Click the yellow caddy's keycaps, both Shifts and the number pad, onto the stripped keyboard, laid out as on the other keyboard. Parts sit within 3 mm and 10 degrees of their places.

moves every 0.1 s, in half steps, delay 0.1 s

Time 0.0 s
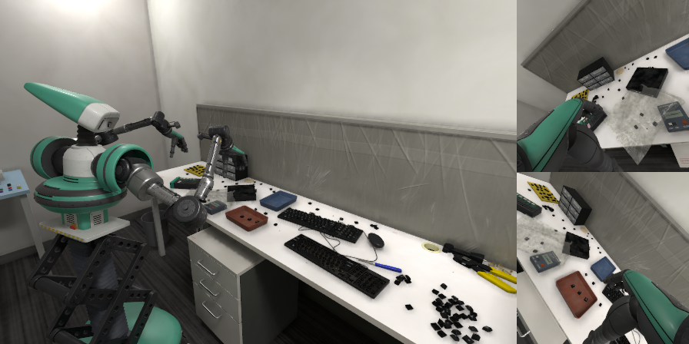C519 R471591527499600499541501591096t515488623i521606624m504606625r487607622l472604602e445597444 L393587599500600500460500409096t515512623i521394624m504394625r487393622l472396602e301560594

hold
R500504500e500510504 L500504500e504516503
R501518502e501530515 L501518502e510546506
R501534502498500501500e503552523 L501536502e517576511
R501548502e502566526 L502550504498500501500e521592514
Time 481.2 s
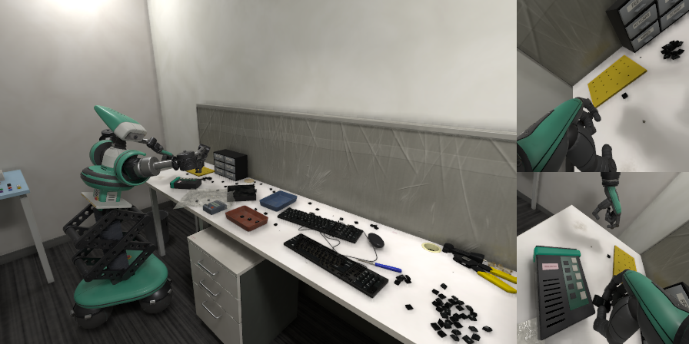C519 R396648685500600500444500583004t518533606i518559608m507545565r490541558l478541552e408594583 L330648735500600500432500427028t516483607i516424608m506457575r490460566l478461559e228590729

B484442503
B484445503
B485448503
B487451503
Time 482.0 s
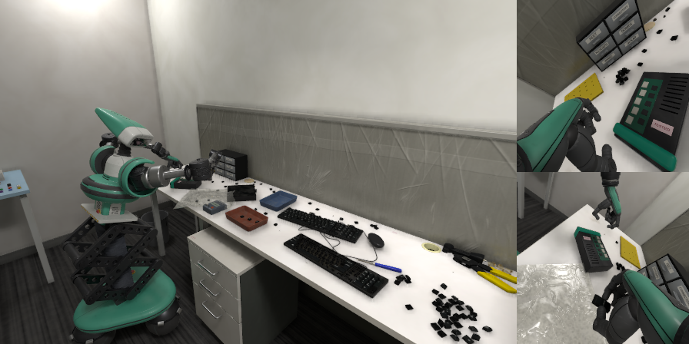C519 R419648648499600500442500582004t518533607i518559607m507545565r490542558l478541552e433594547 L352648697500600500433500426028t516483607i516424608m506457575r490460566l478461559e251590690

B494478501
B495484501
B497491501
hold
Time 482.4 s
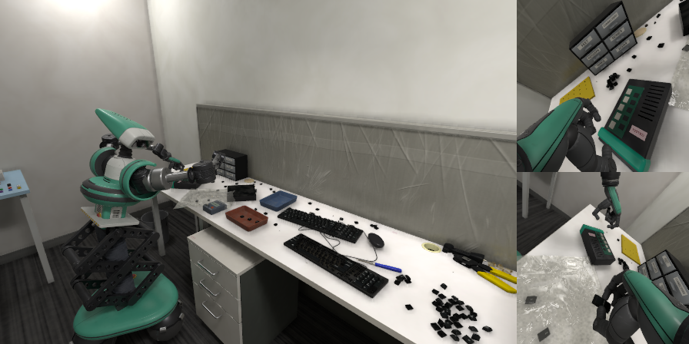C519 R424648640499600500442500581004t518533607i518559607m507545565r490542558l478541552e438594539 L357648688500600500433500426028t516483607i516424608m506457575r490460566l478461559e256590681

B500498500
B499495500
B498491500
B497488501
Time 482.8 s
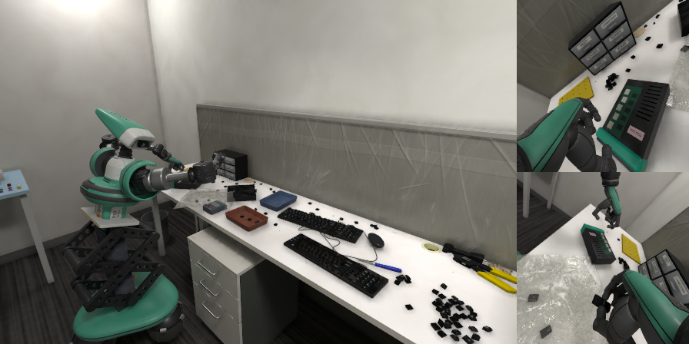C519 R424648640500600500442500581004t518533607i518559607m507545565r490542558l478541552e439594537 L357648688500600500433500426028t516483607i516424608m506457575r490460566l478461559e256590680

B496484501
B495481501
B495478501
B494476502
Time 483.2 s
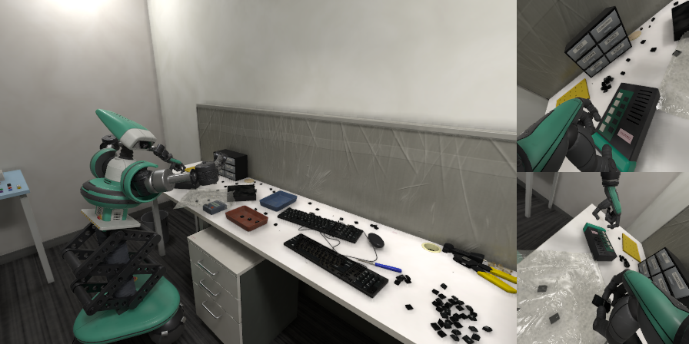C519 R428648634500600500442500581004t518533607i518559607m507545565r490542558l478541552e443594532 L361648682500600500433500425028t516483607i516424608m506457575r490460566l478461559e260590674

B494473502
B493469502
B492466502
B491463502
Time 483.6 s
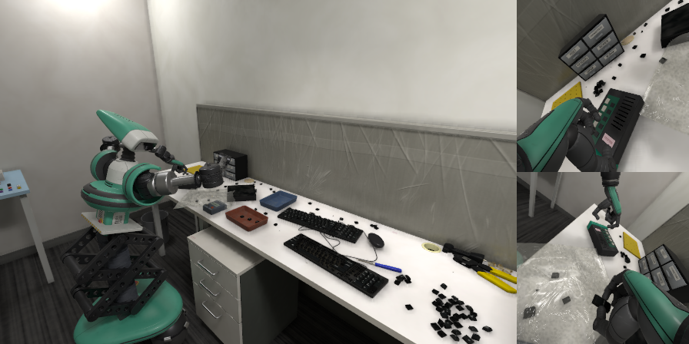C519 R435648625500600500441500581004t518533607i518559607m507545565r490542558l478541552e450594523 L367648673500600500434500425028t516483607i516424608m506457575r490460566l478461559e266590664

B491461502
B490458503
B489456503
B489453503
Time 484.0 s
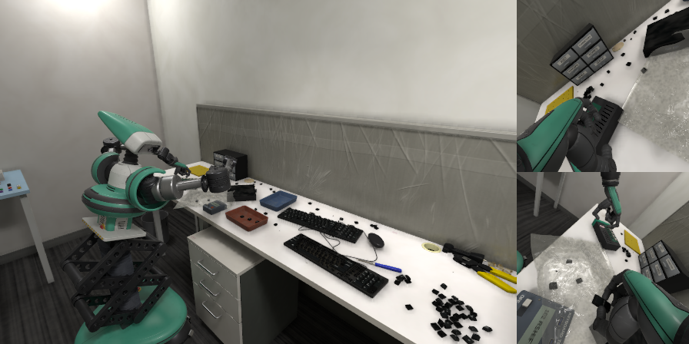C519 R444648612500600500441500581004t518533607i518559607m507545565r490542558l478541552e460594511 L376648659500600500434500425028t516483607i516424608m506457575r490460566l478461559e275590650

B488451503
B488449503
B487447503
B487444504
